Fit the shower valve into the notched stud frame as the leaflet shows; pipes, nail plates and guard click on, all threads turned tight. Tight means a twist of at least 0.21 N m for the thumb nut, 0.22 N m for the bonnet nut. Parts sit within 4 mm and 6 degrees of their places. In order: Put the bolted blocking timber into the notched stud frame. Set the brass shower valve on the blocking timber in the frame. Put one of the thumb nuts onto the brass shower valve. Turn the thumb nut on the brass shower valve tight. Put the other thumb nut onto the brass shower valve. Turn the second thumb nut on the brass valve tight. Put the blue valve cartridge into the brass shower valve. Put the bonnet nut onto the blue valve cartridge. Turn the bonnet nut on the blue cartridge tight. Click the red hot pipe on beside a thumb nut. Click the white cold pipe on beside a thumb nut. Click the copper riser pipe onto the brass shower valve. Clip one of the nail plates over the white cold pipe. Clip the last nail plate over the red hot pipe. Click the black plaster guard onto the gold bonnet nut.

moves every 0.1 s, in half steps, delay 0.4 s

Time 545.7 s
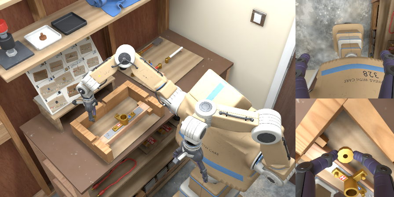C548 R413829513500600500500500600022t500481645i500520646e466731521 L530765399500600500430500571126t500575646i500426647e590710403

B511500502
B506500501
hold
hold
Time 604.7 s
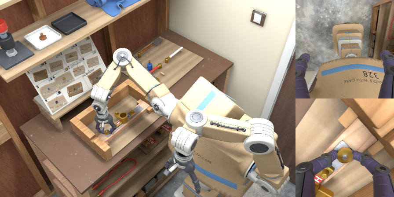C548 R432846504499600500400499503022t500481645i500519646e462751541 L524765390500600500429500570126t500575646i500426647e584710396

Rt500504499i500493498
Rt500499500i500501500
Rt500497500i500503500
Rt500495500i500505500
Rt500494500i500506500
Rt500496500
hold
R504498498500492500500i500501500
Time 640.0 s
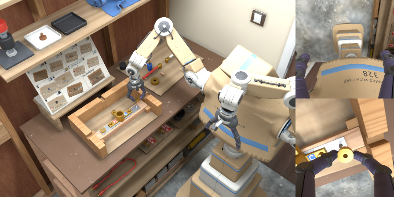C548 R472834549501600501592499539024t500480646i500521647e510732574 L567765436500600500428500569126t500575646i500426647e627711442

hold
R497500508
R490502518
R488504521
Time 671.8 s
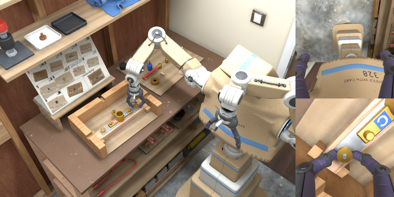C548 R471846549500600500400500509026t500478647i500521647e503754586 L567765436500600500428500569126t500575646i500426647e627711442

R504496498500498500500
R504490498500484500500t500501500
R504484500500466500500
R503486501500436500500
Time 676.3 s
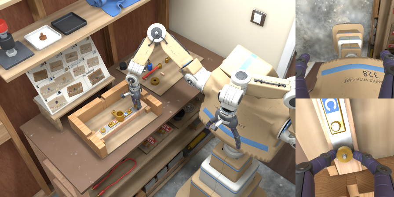C548 R471846550500600500454500589025t500479646i500520647e504734570 L567765436500600500428500569126t500575646i500426647e627711442

R502496499500506500500
R502496499500542500500
R503496501500580500500
R503496501501600502500
R503496501501604502500
R503496501500606500500
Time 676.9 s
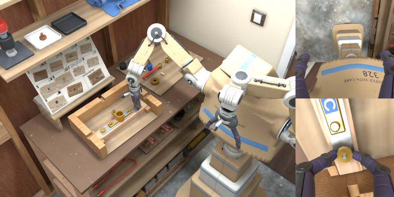C548 R471846549500600500465500594022t500480646i500519646e504735571 L567765436500600500428500569126t500575646i500426647e627711442

R503496501500604500500e498510510
R502496499500602500500
R503496501501606502500
R503496501501604502500
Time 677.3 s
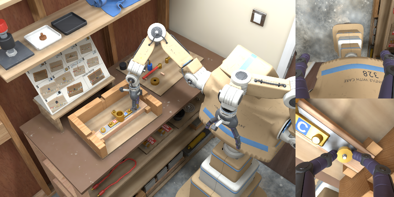C548 R471846549500600500539500592022t500480646i500519646e504738575 L567765436500600500428500569126t500575646i500426647e627711442

R503496501500602500500
R503496501500604500500
R503496501500604500500
R503496501500606500500
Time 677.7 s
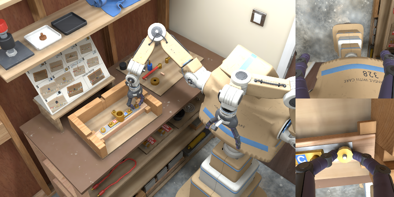C548 R471846549500600500592500540022t500480646i500519646e504740577 L567765436500600500428500569126t500575646i500426647e627711442

R504496500500604500500
R504496500500606500500e497510503
R503496501500604500500
R503496501500604500500
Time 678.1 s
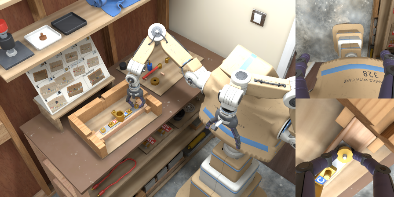C548 R470846549500600500594500466022t500480646i500519646e504744580 L567765436500600500428500569126t500575646i500426647e627711442

R504496500500606500500
R504496500500606500500
R504496500500604500500
R503496501500602500500
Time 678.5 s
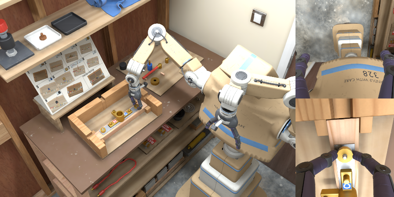C548 R470846549500600500545500410022t500480646i500519646e504746582 L567765436500600500428500569126t500575646i500426647e627711442

R504496498500604500500
R504496498500606500500
R504496500500606500500
R503496501500604500500
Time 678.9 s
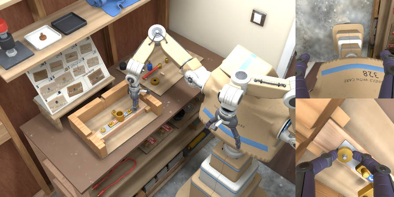C548 R470846550500600500470500405022t500480646i500519646e504749584 L567765436500600500428500569126t500575646i500426647e627711442

R502496499500596500500
R504496498500562500500
R504496498500524500500
hold
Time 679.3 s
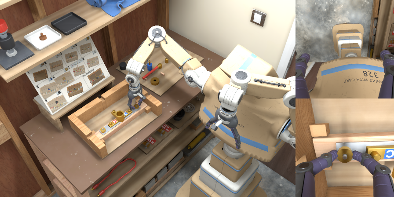C548 R471846550500600500412500452022t500480646i500519646e504752586 L567765436500600500428500569126t500575646i500426647e627711442

hold
Rt500510496i500484494
R503496501t500504499i500494498
Rt500499500i500501500
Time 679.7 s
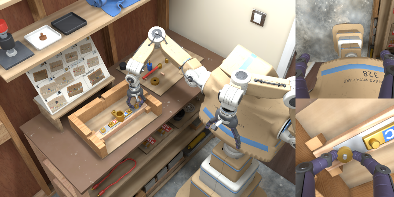C548 R471846549500600500402500478023t500480646i500519646e503754586 L567765436500600500428500569126t500575646i500426647e627711442

Rt500497500i500503500
Rt500495500i500505500
Rt500493500i500507500
Rt500495500
Ri500503500
R504496500500498500500
R504488498500484500500
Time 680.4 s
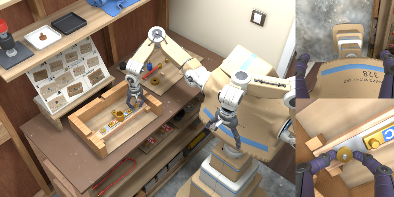C548 R470846549500600500402500478033t500475646i500524647e503753586 L567765436500600500428500569126t500575646i500426647e627711442

R502482499500466500500e502484495
R503486501500438500500e504480494
R504494500500414500500
R504496500500402500500
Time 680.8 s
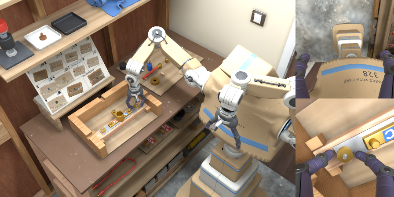C548 R471845549500600500403500474039t500472646i500527647e504753586 L567765436500600500428500569126t500575646i500426647e627711442

R502496499500400500500
R502496499500400500500
R503496501500396500500
R504496500500398500500
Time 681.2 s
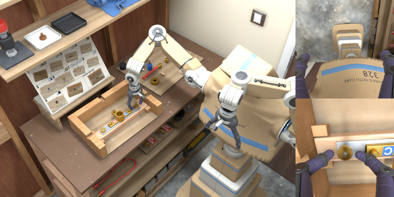C548 R471844549500600500433500426039t500472646i500527647e504749584 L567765436500600500428500569126t500575646i500426647e627711442

R504498500498400501500
R503496501498398501500
R503498501500402500500e499484487
R502504499500426500500
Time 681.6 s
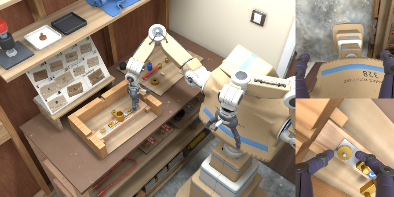C548 R471844549500600501501501400039t500472646i500527647e504747583 L567765436500600500428500569126t500575646i500426647e627711442

R502510499500456500500
R503508501500478500500
hold
hold
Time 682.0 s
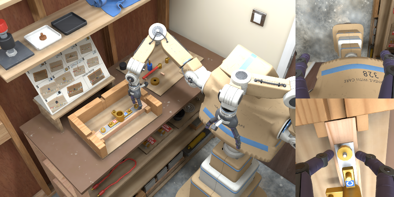C548 R471845549500600500562500422039t500472646i500527647e504744581 L567765436500600500428500569126t500575646i500426647e627711442

hold
Rt500505500i500495500
hold
Rt500505500i500495500
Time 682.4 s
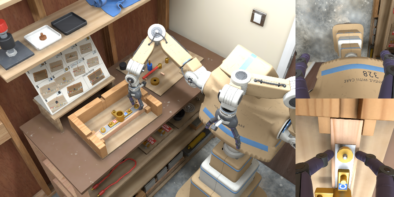C548 R471846550500600500570500428039t500472646i500527647e504745581 L567765436500600500428500569126t500575646i500426647e627711442

Rt500505500i500495500
Rt500505500i500495500
Rt500501500i500499500
Rt500512495i500481492
Rt500524488i500464481
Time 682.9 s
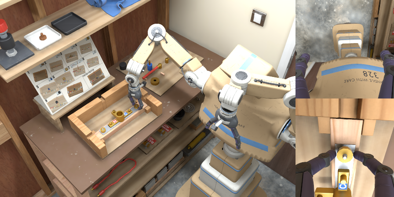C548 R470846549500600500569500428028t500478646i500522647e504745581 L567765436500600500428500569126t500575646i500426647e627711442

Rt500533482i500454471
Rt500531483i500456472
Rt500531483i500456472
hold
hold
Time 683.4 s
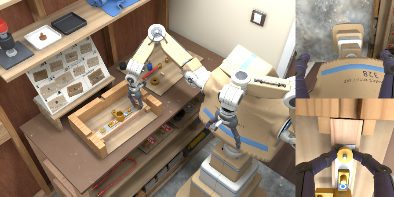C548 R470846550500600500569500428022t500481645i500520646e504745581 L567765436500600500428500569126t500575646i500426647e627711442

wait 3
R504492500
hold
hold
R504494498501532502500
R504494498501562502500
R503494501500574500500
R503494501500578500500
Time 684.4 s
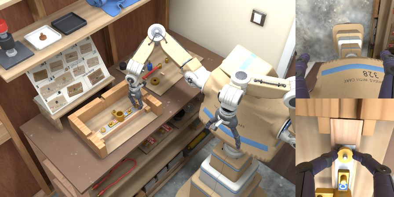C548 R471846550500600500569500428022t500481645i500519646e504745581 L567765436500600500428500569126t500575646i500426647e627711442

R503494501500578500500
R502494499501576502500
R502492499501570502500
R502492499500562500500
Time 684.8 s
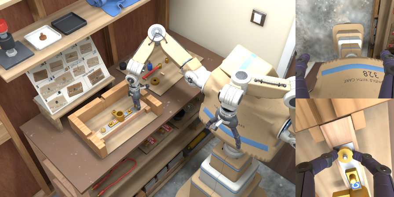C548 R471846549500600500527500404022t500481645i500519646e504747582 L567765436500600500428500569126t500575646i500426647e627711442

R503494501500560500500
R503494501500560500500
R502492499500560500500
R502494499500554500500
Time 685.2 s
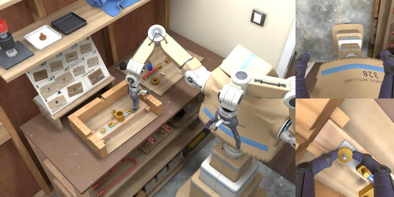C548 R471846549500600500476500403022t500481645i500519646e504749584 L567765436500600500428500569126t500575646i500426647e627711442

R502494499500534500500
R504494498500516500500
R507494497
hold
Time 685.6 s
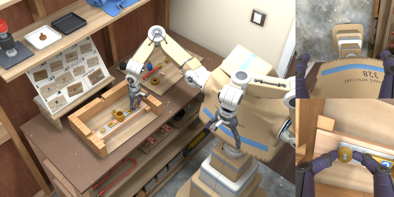C548 R471846550500600500439500421023t500480645i500520646e503751585 L567765436500600500428500569126t500575646i500426647e627711442

R507494497t500524489i500466482
Rt500508497i500487496
Rt500499500i500501500
Rt500497500i500503500
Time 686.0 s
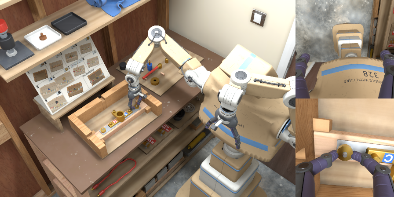C548 R470846550500600500433500426020t500481645i500518645e504751585 L567765436500600500428500569126t500575646i500426647e627711442

R505496498500498500500t500497500i500503500
hold
hold
hold
R504496500500498500500i500501499
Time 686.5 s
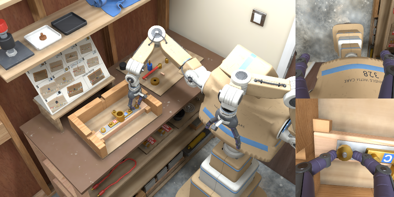C548 R470846549500600500433500426027t500477645i500521646e504751585 L567765436500600500428500569126t500575646i500426647e627711442

R506490499500484500500
R506484499500466500500t500501499
R506486499500444500500e503482492
R504494500500428500500t500501500i500501501
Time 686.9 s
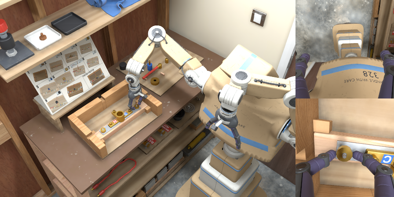C548 R471846549500600500434500425029t500476645i500522646e504751585 L567765436500600500428500569126t500575646i500426647e627711442

R503496501500420500500t500499501i500502501
R502496499500418500500t500498501i500502501
R504496500500416500500t500498501
R504498500500420500500t500498501i500501501
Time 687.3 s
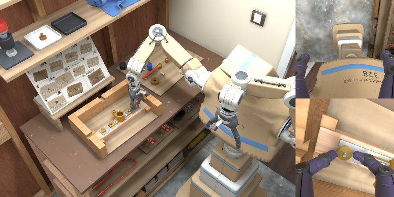C548 R471844549500600500467500406029t500477645i500523645e504748584 L567765436500600500428500569126t500575646i500426647e627711442

R504504500500436500500
R502508499500458500500t500499500i500501500
R502506499498480501500
hold
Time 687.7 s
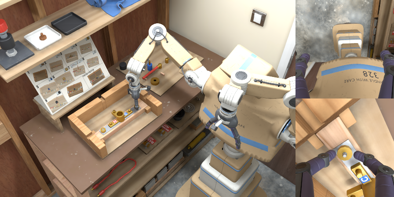C548 R471844549500600500526500403033t500475646i500524646e505746583 L567765436500600500428500569126t500575646i500426647e627711442

R504496500501500502500
hold
hold
R503498501
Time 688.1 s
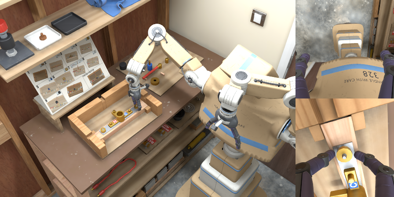C548 R471846549500600499544499410035t500474646i500525646e504746582 L567765436500600500428500569126t500575646i500426647e627711442

hold
R503498501
R503500501
hold
hold
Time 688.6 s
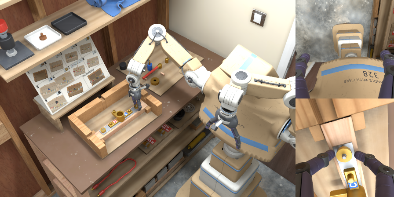C548 R471846549499600500544500410035t500474646i500525646e504746582 L567765436500600500428500569126t500575646i500426647e627711442

hold
Rt500505500i500496500
hold
Rt500505500i500496500
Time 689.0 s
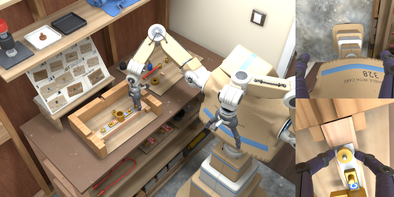C548 R471846549499600500544500410035t500474646i500525646e504747582 L567765436500600500428500569126t500575646i500426647e627711442

Rt500505500i500496500
Rt500503499i500496499
Rt500513495i500481493
Rt500524488i500465482
Rt500532482i500456473
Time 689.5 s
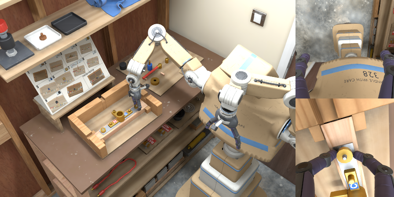C548 R471846549499600500544500410027t500479646i500523647e504747582 L567765436500600500428500569126t500575646i500426647e627711442

Rt500531483i500458474
Rt500531483i500457474
hold
hold
hold
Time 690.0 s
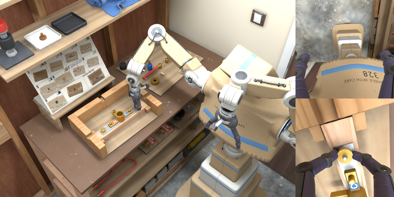C548 R471847549500600500544500410021t500481645i500519645e504747582 L567765436500600500428500569126t500575646i500426647e627711442

R503494501500514500500
R503494501500526500500
R504494500500532500500
R504494498500532500500
R502496499500522500500
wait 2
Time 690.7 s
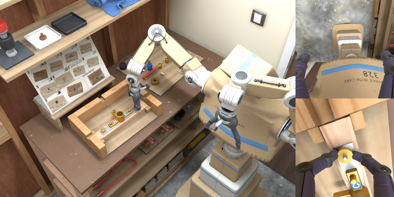C548 R471846549500600500533500406021t500481645i500519645e504747583 L567765436500600500428500569126t500575646i500426647e627711442

hold
R504494500500520500500
R504494500500536500500
R503496501500530500500
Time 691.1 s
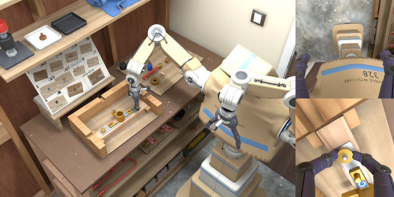C548 R471847549500600500522500402021t500481645i500519645e504748583 L567765436500600500428500569126t500575646i500426647e627711442

hold
hold
hold
hold
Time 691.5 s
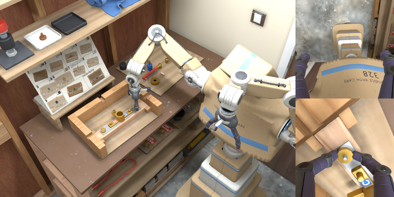C548 R471847549500600500507500400021t500481645i500519645e504748583 L567765436500600500428500569126t500575646i500426647e627711442

hold
R504494498
R504492498
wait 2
Rt500524489i500466482
Rt500509497i500487496
Rt500499500i500501500
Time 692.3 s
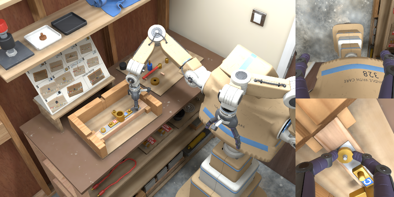C548 R471846549500600500506500400021t500481645i500519645e504748583 L567765436500600500428500569126t500575646i500426647e627711442

Rt500497500i500503500
Rt500496500i500505500
R503496501t500494500i500507500
Rt500493500
Rt500496500
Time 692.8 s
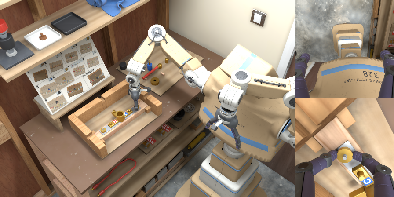C548 R471846549500600500505500400026t500478646i500521646e504748583 L567765436500600500428500569126t500575646i500426647e627710442

hold
hold
R503466503t500504500i500496500
R504434509
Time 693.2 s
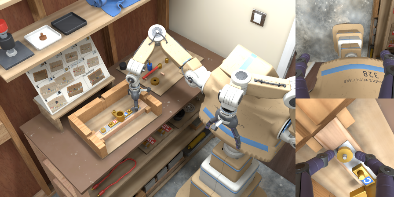C548 R471846549500600500505500400040t500471646i500528646e504748583 L567765436500600500428500569126t500575646i500426647e627711442

R511418533t500504500
R516422559t500504500i500496500
R521448585t500502500i500496500
R522478602t500513496i500481494
R522494611t500504499i500494499
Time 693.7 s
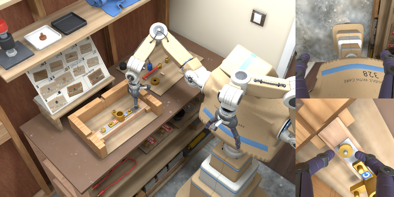C548 R471838551500600500505500400034t500475646i500525646e510742584 L567765436500600500428500569126t500575646i500426647e627711442

R524496610t500515495i500480492
R526496609t500494502i500509503
R526496609503498501500t500493503
R525498612
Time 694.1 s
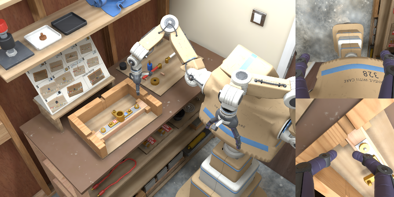C548 R475829569500600499505499400015t500483644i500515644e523737590 L567765436500600500428500569126t500575646i500426647e627711442

R525498612i500506502
R523496608
R523496608
R524498610502498499500
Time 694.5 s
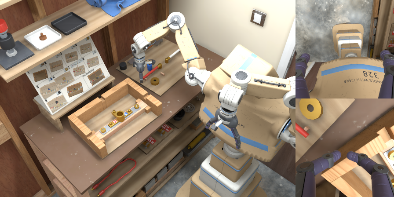C548 R479829593500600499505499400021t500480645i500518645e532736594 L567765436500600500428500569126t500575646i500426647e627711442

R525500607
R523502604
R521504594
R515512572
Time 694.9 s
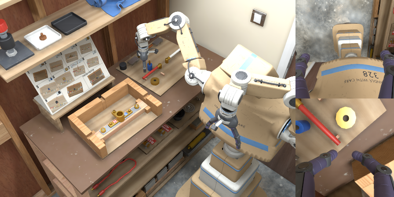C548 R483829617500600499506499400026t500478646i500521646e532738595 L567765436500600500428500569126t500575646i500426647e627711442

R511518552
R505512526
R503502507
hold
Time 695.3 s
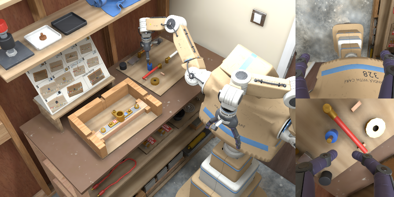C548 R488830638500600499506499400026t500478646i500521647e526745597 L567765436500600500428500569126t500575646i500426647e627711442

hold
hold
hold
R502500499
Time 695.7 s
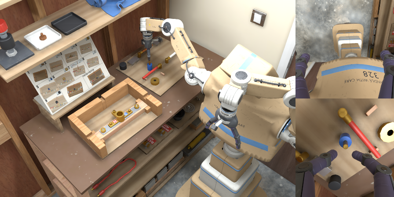C548 R488833643500600500507500400026t500478646i500521647e525747598 L567765436500600500428500569126t500575646i500426647e627711442

hold
hold
R504498498
hold
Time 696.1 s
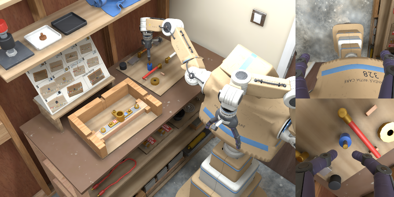C548 R488833643500600500506500400026t500478646i500521647e525747598 L567765436500600500428500569126t500575646i500426647e627711442

hold
R505518498
R507538497
R507544497
R505540498
R504528498
